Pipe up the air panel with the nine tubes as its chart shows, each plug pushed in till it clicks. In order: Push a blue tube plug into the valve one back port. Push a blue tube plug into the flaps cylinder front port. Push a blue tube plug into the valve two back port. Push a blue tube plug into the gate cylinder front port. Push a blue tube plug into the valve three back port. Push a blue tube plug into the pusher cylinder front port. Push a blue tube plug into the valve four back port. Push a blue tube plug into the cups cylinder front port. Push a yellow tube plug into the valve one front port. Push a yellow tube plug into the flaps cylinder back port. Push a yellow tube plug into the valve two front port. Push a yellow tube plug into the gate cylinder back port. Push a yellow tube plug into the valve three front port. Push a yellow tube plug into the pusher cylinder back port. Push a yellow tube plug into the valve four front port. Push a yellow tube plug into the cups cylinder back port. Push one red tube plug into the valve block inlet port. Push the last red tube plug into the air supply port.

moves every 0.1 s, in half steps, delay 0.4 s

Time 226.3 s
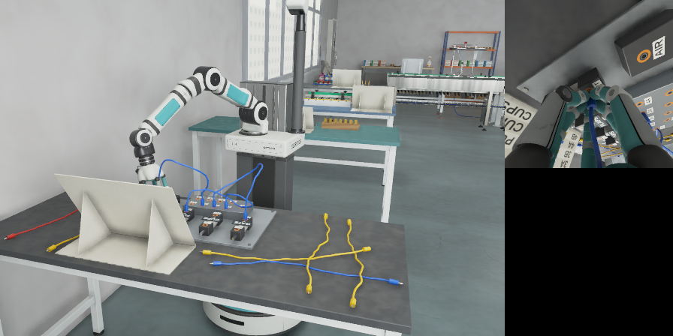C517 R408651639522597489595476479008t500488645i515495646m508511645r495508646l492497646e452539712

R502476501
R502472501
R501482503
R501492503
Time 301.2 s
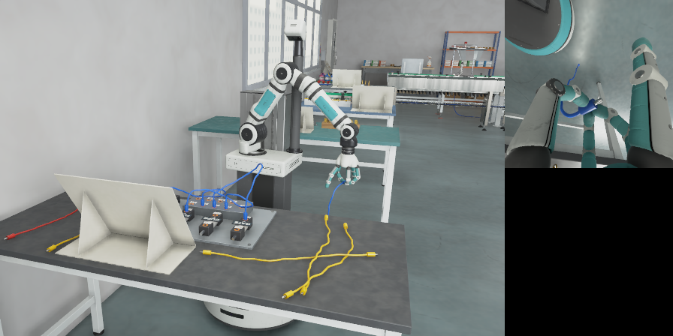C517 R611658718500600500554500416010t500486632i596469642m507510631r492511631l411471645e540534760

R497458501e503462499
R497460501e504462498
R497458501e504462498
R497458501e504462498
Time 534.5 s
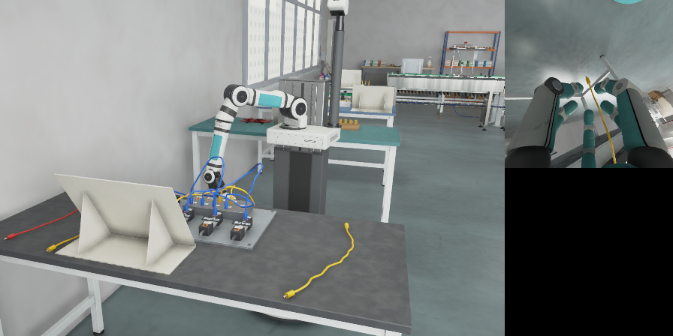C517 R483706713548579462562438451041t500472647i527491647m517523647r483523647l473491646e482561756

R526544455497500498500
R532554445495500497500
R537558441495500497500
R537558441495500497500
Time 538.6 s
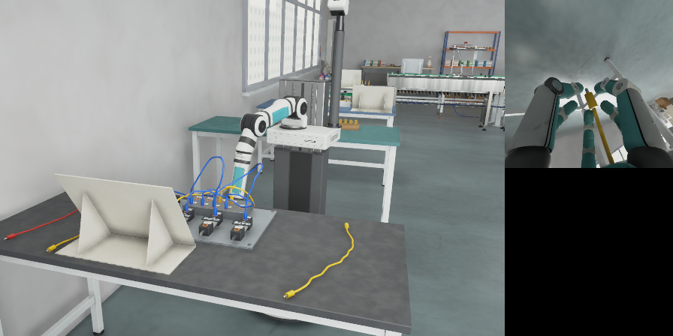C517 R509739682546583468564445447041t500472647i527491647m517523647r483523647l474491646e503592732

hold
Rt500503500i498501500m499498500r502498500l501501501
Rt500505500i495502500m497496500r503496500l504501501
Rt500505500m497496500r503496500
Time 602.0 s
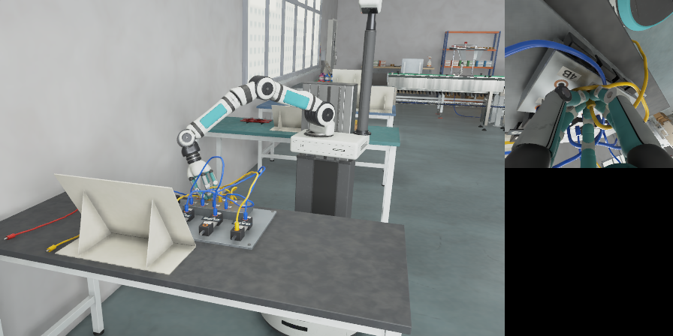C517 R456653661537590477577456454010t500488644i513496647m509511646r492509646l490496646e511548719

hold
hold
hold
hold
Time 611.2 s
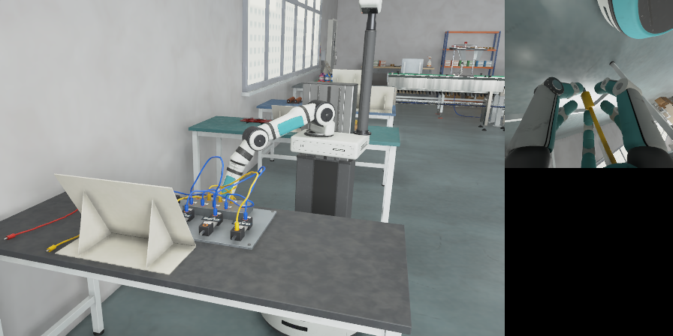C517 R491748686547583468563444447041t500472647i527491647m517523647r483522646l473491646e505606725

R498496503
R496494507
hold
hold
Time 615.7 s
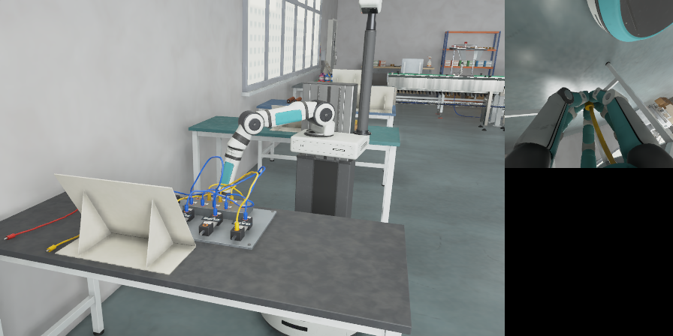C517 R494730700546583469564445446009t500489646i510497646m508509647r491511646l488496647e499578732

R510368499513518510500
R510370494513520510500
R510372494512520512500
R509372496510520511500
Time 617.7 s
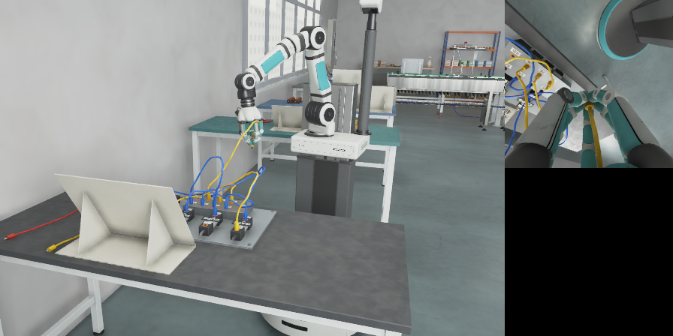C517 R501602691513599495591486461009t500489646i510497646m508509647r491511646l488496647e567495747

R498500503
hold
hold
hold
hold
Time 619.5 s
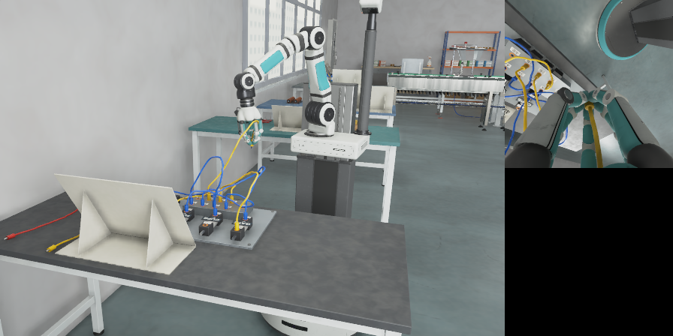C517 R500602691513599495591486461009t500489646i510497646m508509647r491511646l488496647e566495747

B530456499
B534451499
B536448499
B537446499
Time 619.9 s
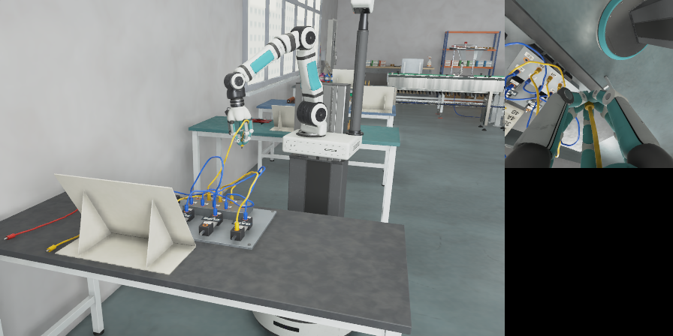C517 R487602689513599495591486461009t500489646i510497646m508509647r491511646l488496647e556495745

B537446499
B536448499
B534451499
B531456499
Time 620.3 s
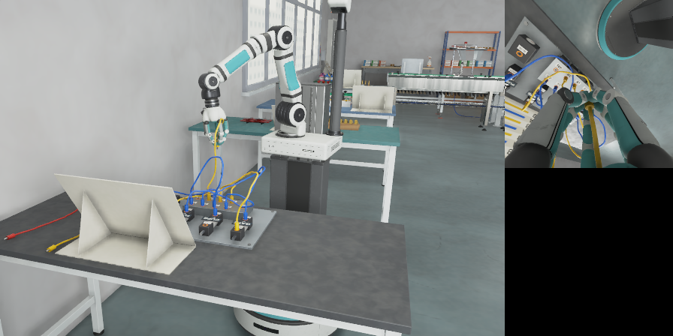C517 R461602685513599495591486461009t500489646i510497646m508509647r491511646l488496647e531495742

B527461499
B522468499
B516477500
B510486500
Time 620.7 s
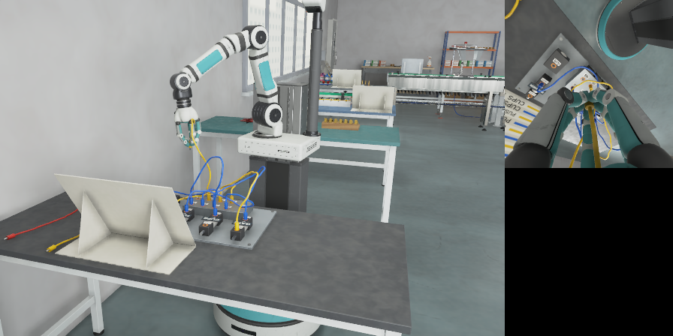C517 R430602681513599495591486460009t500489646i510497646m508509647r491511646l488496647e497495737

B504494500
hold
hold
hold
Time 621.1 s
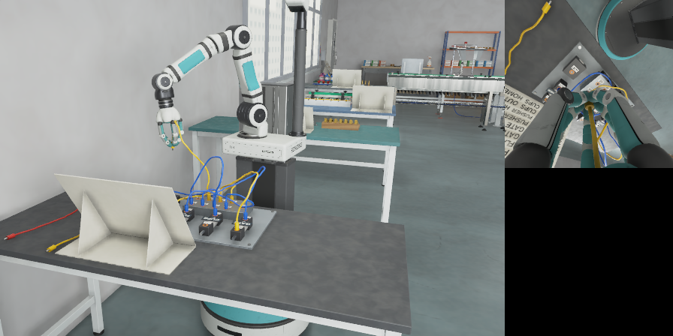C517 R417602680513599495591486460009t500489646i510497646m508509647r491511646l488496647e484495736

R491504472499498497500
R483508437499494495500
R477512408497492494500
R472514389495490493500
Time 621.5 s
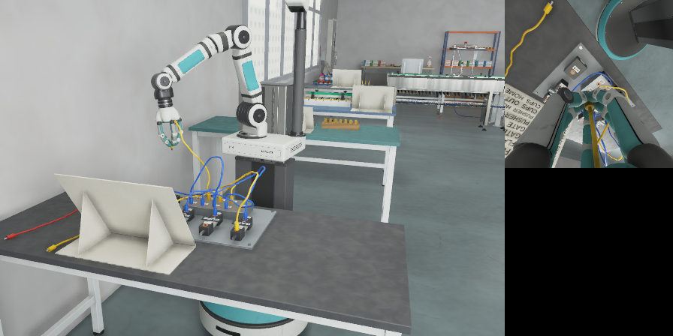C517 R417602680513599495591486460009t500489646i510497646m508509647r491511646l488496647e484495736

R471516379496490491500
R469518378496490491500
R469516378493490492500
R471518379493490492500
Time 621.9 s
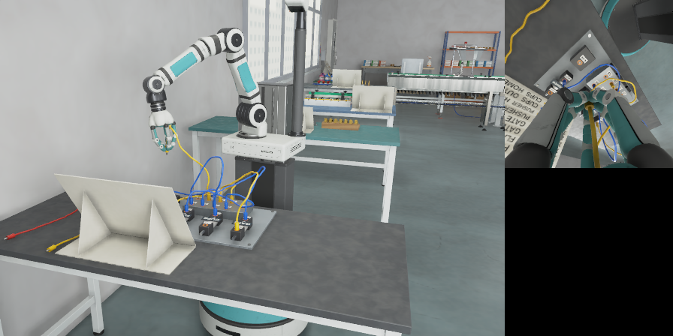C517 R412604661518598494592481466009t500489646i510497646m508509647r491511646l488496647e472501724

R473526387493492492500
R477540401492492493500
R484562433
R491582467497498498500
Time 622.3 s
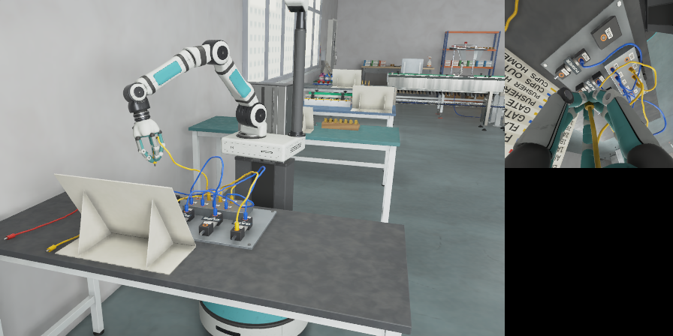C517 R405609633526596494593474474009t500489646i510497646m508509647r491511646l488496647e458516705

R497584489
R500578500
R501568503
R501560503
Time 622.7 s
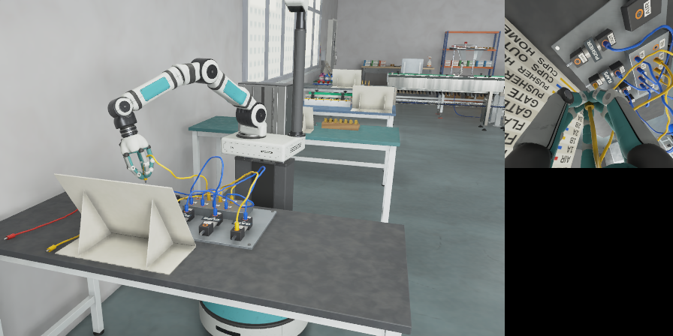C517 R402622617530595493593469478009t500489646i510497646m508509647r491511646l488496647e450532693

R499552502
R499544502
R501526503
hold
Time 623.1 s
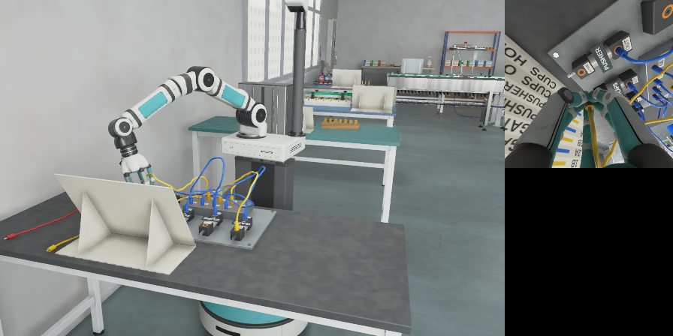C517 R402637617530595492593469479009t500489646i510497646m508509647r491511646l488496647e448537691

hold
hold
hold
R500514500504500509500
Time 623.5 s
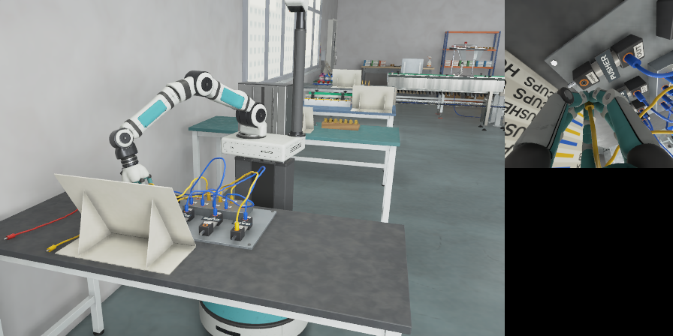C517 R402645617530595492593469479009t500489646i510497646m508509647r491511646l488496647e446541690

R500528500507498516500
R503528499507500511500
R501520503
R501516503
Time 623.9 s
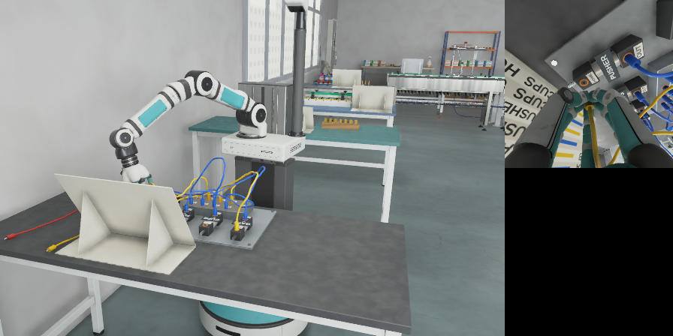C517 R401646617527596493593472478009t500489646i510497646m508509647r491511646l488496647e447541689

R501514503
R502512501
R502508501
hold
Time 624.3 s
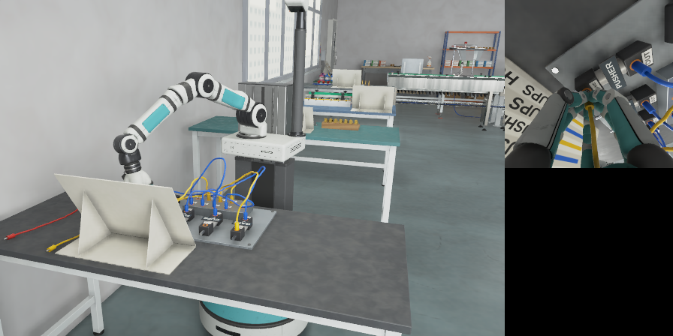C517 R401651617522597496595477477009t500490645i510497646m508509647r491512646l488497647e447543687

hold
R501512503
R501516503
R502520501
R502524501
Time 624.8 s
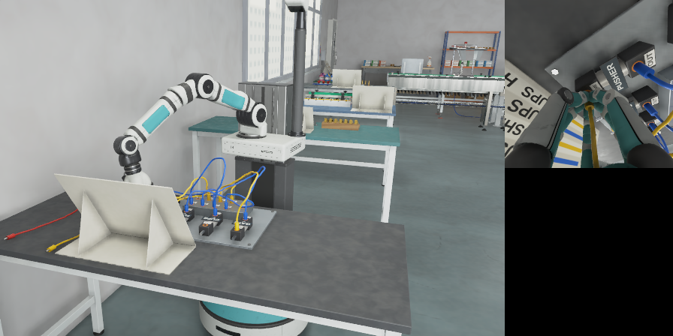C517 R401652617522597496595477477009t500490645i510497646m508509646r491512646l488497646e447544687

R502518501
hold
hold
hold
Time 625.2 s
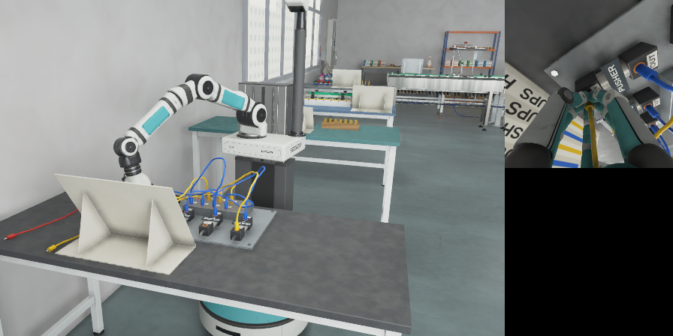C517 R401653617522597496595477478009t500490645i510497646m508509646r491512646l488497646e447545687

R503510502
R503502502
R502496501
R502492501
hold
R502492501
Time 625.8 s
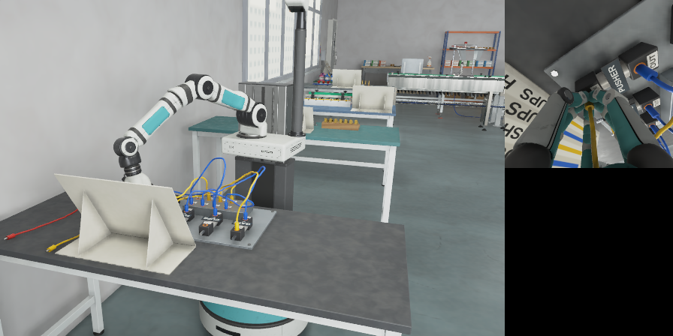C517 R401653617523597496595477477009t500490645i510497646m508509646r491512646l488497646e447544687

hold
hold
R503496502t500520486i472509477m480475476r518476478l530509476
R503498502t500507494i487504489m490488489r509488490l515504489
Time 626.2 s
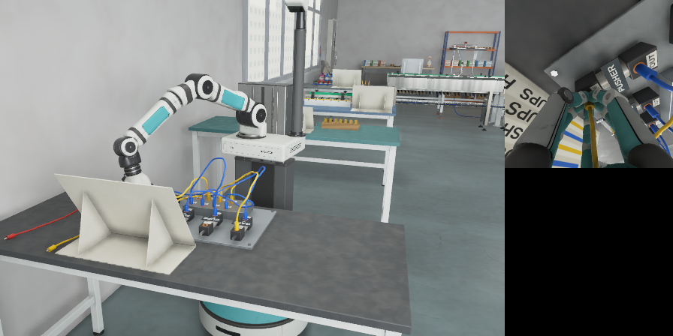C517 R401653617523597496595477477009t500489645i510497646m508509646r491512646l488497646e447544687

Rt500492500i506498499m502504498r499503499l496498498
Rt500487501i513496501m506511500r495508501l490497500
Rt500487502i514497502m507512501r494510502l488497501
Ri511497502m506510502
R501496503t500498500i504499500m502504501r498503501l496499501
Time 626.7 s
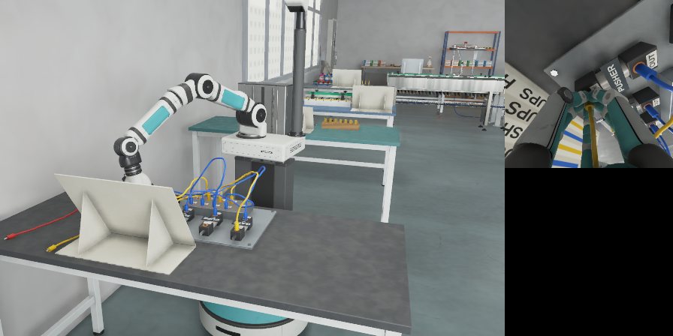C517 R401653617522597496595477477010t500488646i510496646m508509646r491511645l487495646e447544687

R501490503500498500500m500500501
R501480503498494503500m499499500l501500500
R502472501499488506500
R502472501497474512500
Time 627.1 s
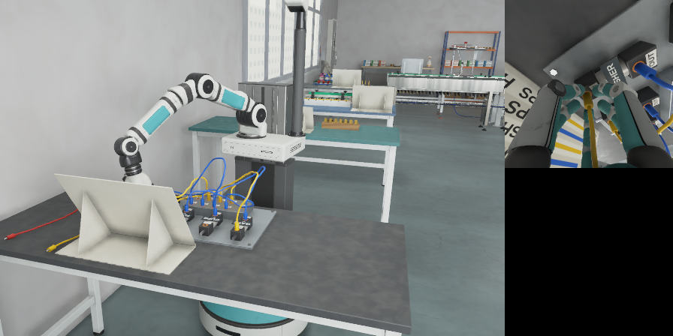C517 R402653617522597496595477477035t500474647i524492647m515520647r485520647l476492647e447543687

R503476502496458519500
R503478502498444524500
R502482501498434524500
R502486501495430525500
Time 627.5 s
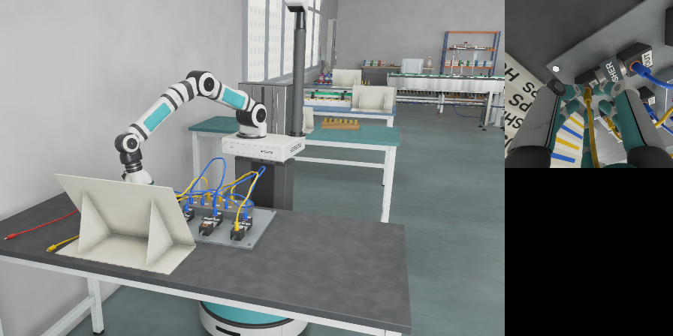C517 R402648617519598497597480485034t500475646i524492646m514520647r485520647l476492647e450539688

R499486502492432525500
R498482499488446528500
R493480496486462529500r501499499
R488476493481480528500
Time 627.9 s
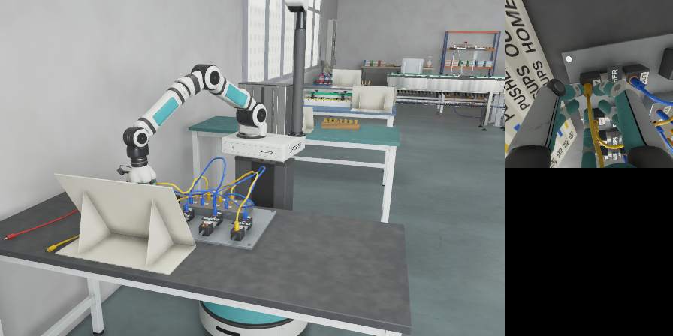C517 R401645617503600499596497529034t500475646i524492646m514520647r485520647l477492647e455532689

R484474488479494527500
R481468484479500525500
R481464484481500521500
R485462489490500513500r500501500
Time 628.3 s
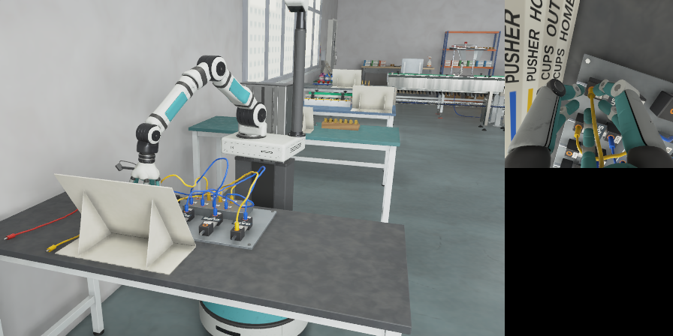C517 R400641615484598488577520561033t500475646i524492646m514520647r486520646l477492647e461523693

R488464493
R492478498r499501501
hold
R499498502
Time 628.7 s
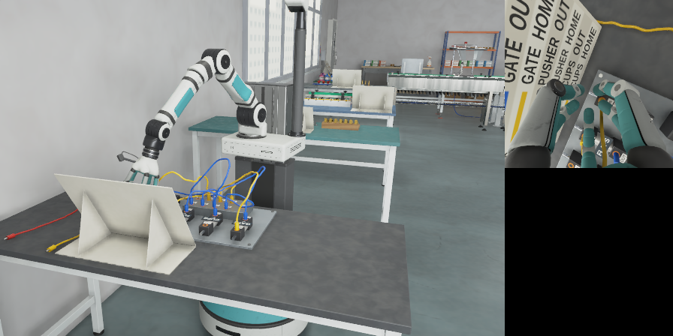C517 R395634612468591474571542557033t500475646i524492646m514520647r486519646l477492647e464518696

hold
hold
R501498503
hold
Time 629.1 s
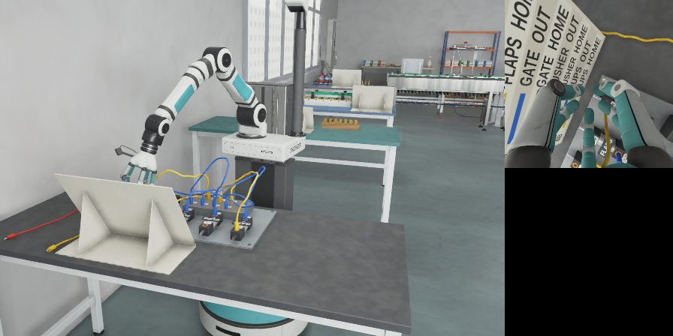C517 R394630611467591474571542557034t500475646i524492646m514520647r485520647l477492647e464518697

R500496504
hold
R499498502
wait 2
R501498503
R501492503t500496500i503499500m502503500r498503500l497499500
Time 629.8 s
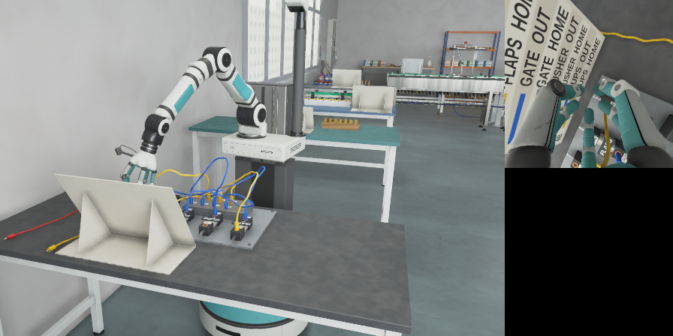C517 R394630611467591474571542557034t500475646i524492646m514520647r485520647l477492647e464518697

R501480503t500493500i507498500m504506500r496506500l493498500
R501466503t500493500m505506500l493498500
R501454503
R499446502
R499440502
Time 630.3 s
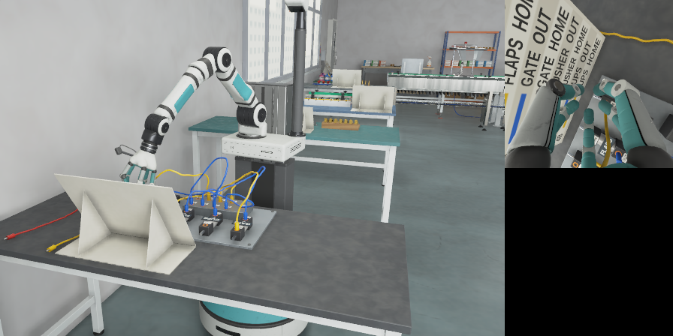C517 R394629611467591474571542557037t500473646i525492646m515521647r484521647l475492647e464518697

R501444503
R501452503i501500500
R499468502
hold
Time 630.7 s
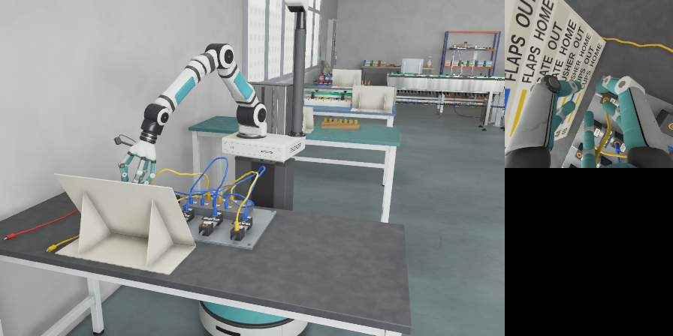C517 R394618611467591474571542557049t500468646i530490646m519526647r481526647l469490647e467514701

hold
hold
R501498503
R499482502503500495500t500498500i502499500m501502500r498502500l498499500
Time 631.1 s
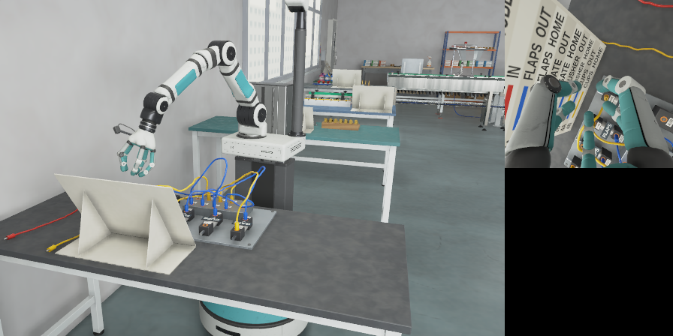C517 R394611611467591474571542557049t500468646i531490646m519526647r481526647l469490647e469512703

R497456501512500484500
R497438501520500474500
R498430499523500472500
R498428499523500472500
R499432502516500477500
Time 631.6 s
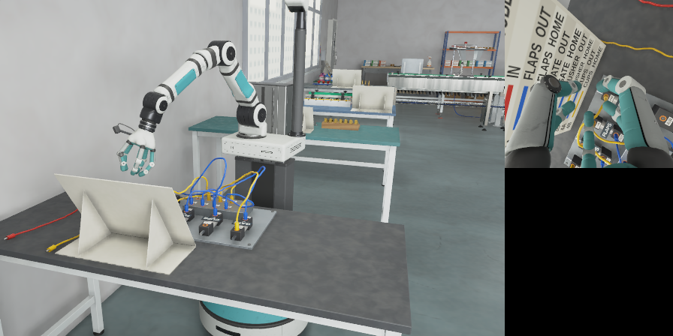C517 R394608611470592476572538558051t500467646i532490646m520527647r481527647l469490647e467513702

R500440504505500487500
R500460504500500493500
hold
R499498502
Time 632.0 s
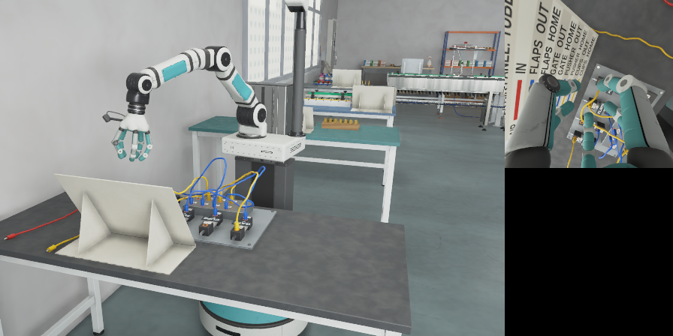C517 R394593610489599492577514562053t500466646i533489646m520528647r479528647l467489647e461520696

hold
R501498503 B501499500
B502493500
B503481500
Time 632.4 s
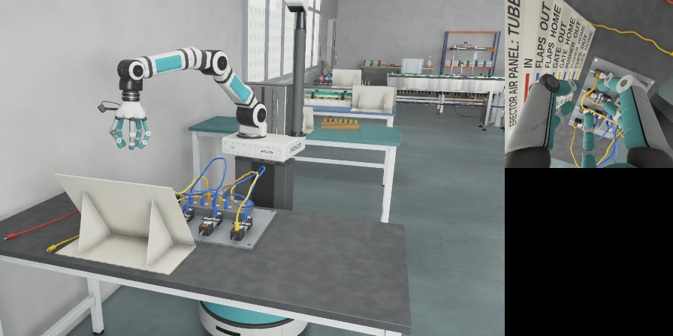C517 R394587611494600492578509562053t500466646i533489646m520528647r479528647l467489647e460521696

R495500504500500500500 B505466500
B508454501
B509447501
B509447500
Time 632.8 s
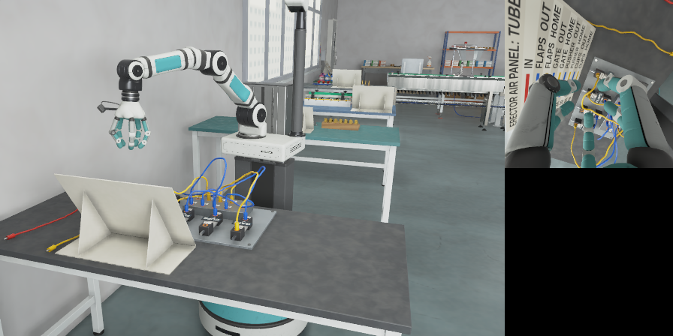C517 R392587611494600492578509562053t500466646i533489646m520528647r479528647l467489647e457521697

B508452500
B506462501
B504476501
hold
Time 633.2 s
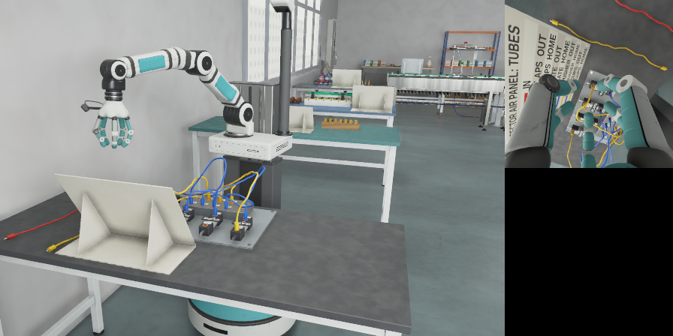C517 R371587617494600493578509562053t500466646i533489646m520528647r479528647l467489647e435521703

hold
hold
hold
hold
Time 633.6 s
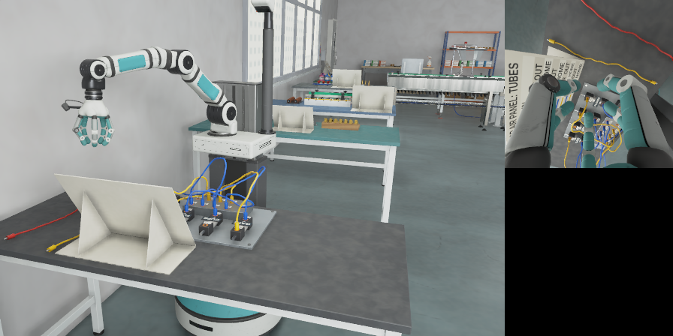C517 R358587622495600492578509562053t500466646i533489646m520528647r479528647l467489647e425521707

hold
hold
hold
R501498505498524499500t500502500i498501500m499498500r502498500l503501500
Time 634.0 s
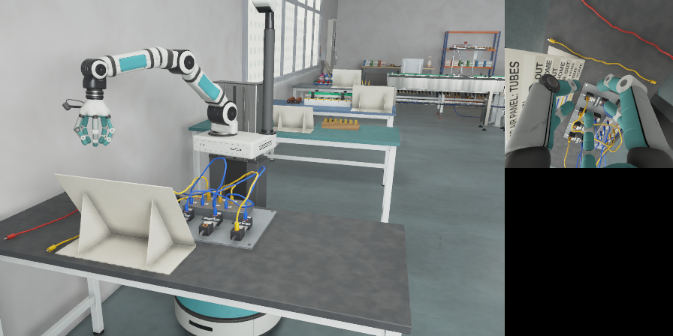C517 R359587621494600492578509562053t500466646i533489646m520528647r479528647l467489647e425521707

R500498507498552496500t500505500i495502500m497495500r504495500l506502500
R500498507498576496500t500509500i492503500m495493500r506492500l509503500
R500498507495592497500t500510500i490503500m493491500r507491500l510504500
R501498510495600497500t500511500i489503500m493490500r507490500l511504500
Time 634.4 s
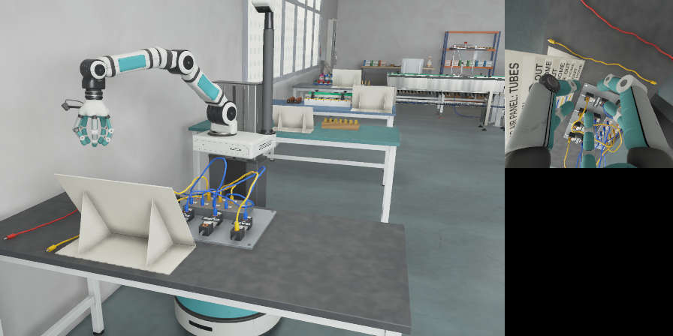C517 R359587621494600492579509561053t500466646i533489646m520528647r479528647l467489647e425521707

R501498510496602495500t500511500i489503500m493490499r507490499l511504499
R499498509496604495500t500511500i488504500m493491499r504494499l506502499
R499498509496604495500t500505500i495502500m496495500r504494500l506502500
R501498510494602499500t500504500i495502500m497496500r503496500l505501500
